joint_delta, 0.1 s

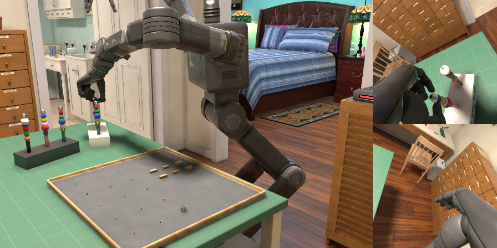R joints 3 128 31 92 120 -77 21, 417 -371 477, 0 0 -100, 100 0 0, 96, tips 15 -12 123, 21 106 124, 4 106 125, -13 107 122, -28 104 102. L joints 110 37 -110 109 81 -43 30, 480 48 140, 0 1 -100, -67 74 0, 11, tips 18 -28 106, 17 -66 108, 7 -44 75, -10 -40 66, -22 -40 59. Torso joints 258. Base. Camera 479 1350 423, -24 -93 -28, -97 26 -1

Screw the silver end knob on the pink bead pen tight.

L461481558546331343816500t500500500i500500500m500500500r500500499l500500500 B500500500
